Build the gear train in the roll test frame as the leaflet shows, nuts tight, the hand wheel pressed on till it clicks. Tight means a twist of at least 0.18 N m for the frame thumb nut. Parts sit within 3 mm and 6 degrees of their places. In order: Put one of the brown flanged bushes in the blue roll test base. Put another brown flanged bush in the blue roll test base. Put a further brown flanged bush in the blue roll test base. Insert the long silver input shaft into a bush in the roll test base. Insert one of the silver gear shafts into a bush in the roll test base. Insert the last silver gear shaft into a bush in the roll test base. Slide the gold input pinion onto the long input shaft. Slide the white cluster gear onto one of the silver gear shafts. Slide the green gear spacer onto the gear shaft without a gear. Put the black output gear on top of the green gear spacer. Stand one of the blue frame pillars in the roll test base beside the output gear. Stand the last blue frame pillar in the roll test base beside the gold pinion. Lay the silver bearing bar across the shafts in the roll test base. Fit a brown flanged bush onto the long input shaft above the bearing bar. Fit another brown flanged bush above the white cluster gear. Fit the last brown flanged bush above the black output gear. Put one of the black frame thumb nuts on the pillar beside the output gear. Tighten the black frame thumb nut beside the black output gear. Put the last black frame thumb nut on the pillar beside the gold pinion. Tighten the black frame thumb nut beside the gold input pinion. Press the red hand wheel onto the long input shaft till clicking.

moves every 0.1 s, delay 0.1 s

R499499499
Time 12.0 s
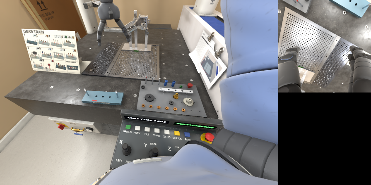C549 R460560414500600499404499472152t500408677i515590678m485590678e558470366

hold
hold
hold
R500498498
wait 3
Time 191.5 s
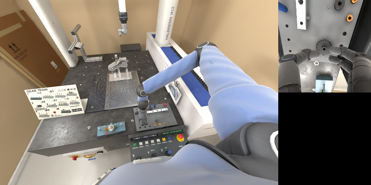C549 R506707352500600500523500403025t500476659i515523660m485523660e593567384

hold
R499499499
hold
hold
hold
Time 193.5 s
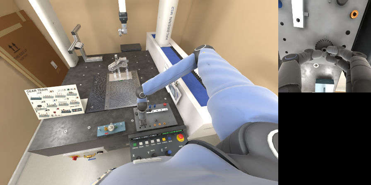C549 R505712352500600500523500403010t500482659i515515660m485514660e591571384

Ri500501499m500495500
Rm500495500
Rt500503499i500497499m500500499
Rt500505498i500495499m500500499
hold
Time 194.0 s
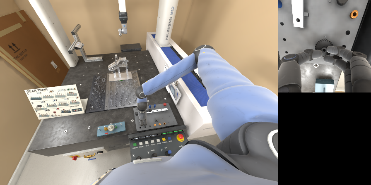C549 R505712352500600500523500403007t500482659i515515660m485508659e591571384

Ri500495499
Rm500499499
Ri500495498
Rt500505498
R499492499
R499479498
R491468496
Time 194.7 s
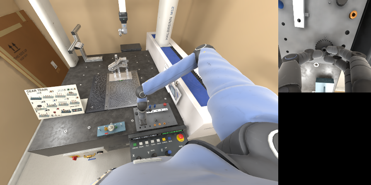C549 R505709352500600500523500403006t500483660i515514661m485508658e591570384

R475464491500501500500e479480508
R460469487e460484512
R451478485500501499500e448489513
R447484484500502499500e442496510
R446485484e443498507
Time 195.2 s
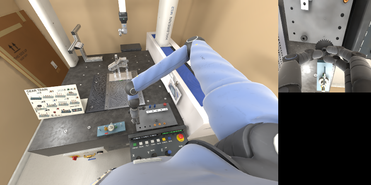C548 R487695347500600501521501402006t500483660i515515661m485508658e576562389

R448486484500501500500e445496504
R448485483500501500500
R449486484500502500500
R450487484500502501500
R456493486e459500496
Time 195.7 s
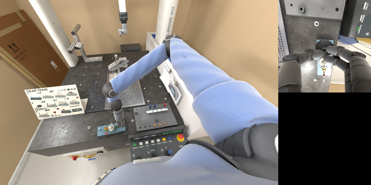C548 R460688339500600500518500402006t500483660i515515661m485508658e545560391

R465504488500501500500
R477512493
R489516496
R497512498
R500506499
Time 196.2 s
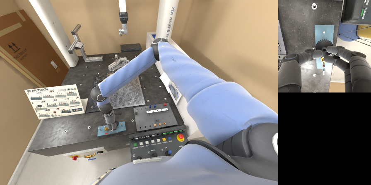C548 R447692336501600500517500401006t500483660i515515661m485508658e529564389

hold
hold
hold
hold
hold
hold
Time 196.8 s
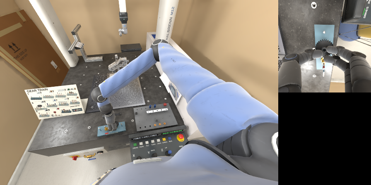C548 R447693336500600500517500401006t500483660i515515661m485508658e529565389

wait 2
R499500499502500498500
R499500500504500497500
R498500499
R498501498501500499500
R500501499
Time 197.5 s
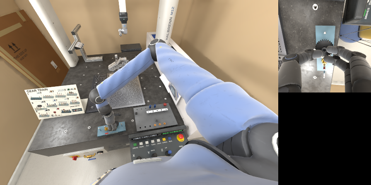C548 R447694336502600503517503401006t500483660i515515661m485508658e525564388

hold
R500500499
hold
R499500499
R499500499
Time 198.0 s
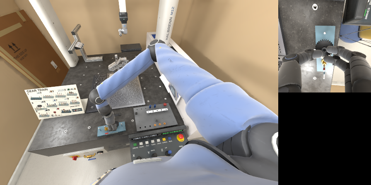C549 R447694336503600503517503401006t500483660i515515661m485508658e524565388

hold
R499501499
R499502499
R499503499
R500499499
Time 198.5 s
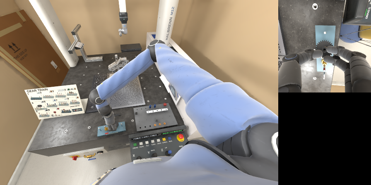C548 R447695336503600503517503401006t500483659i515515661m485508658e524566388

hold
hold
hold
R499498498
hold
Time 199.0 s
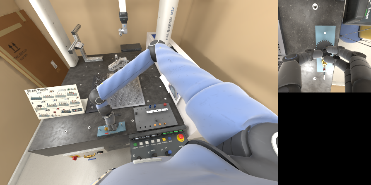C549 R447695336503600503517503401006t500483659i515515661m485508658e524566388

R499497498
R499494499500501500500
R499494499
hold
hold
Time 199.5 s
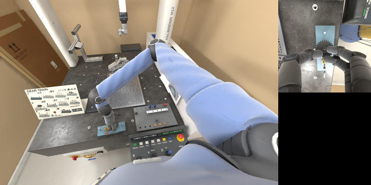C548 R447693336503600503516503401006t500483659i515515661m485508658e525565388

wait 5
R500499499501501497500e489494498
R499499499501501492500e468479494
R498499499501501491500e466479493
R498500500
R500502499
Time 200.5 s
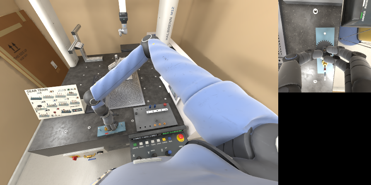C548 R447693336512599504515503401006t500483659i515515661m485508658e515558386

hold
R500501499
hold
R499500498
R499500498
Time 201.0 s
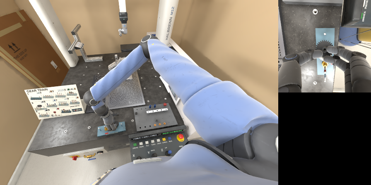C549 R447694336512599504514502401006t500483659i515515661m485508658e513559385

hold
R499500499
R499501499
R500502499
R500502499
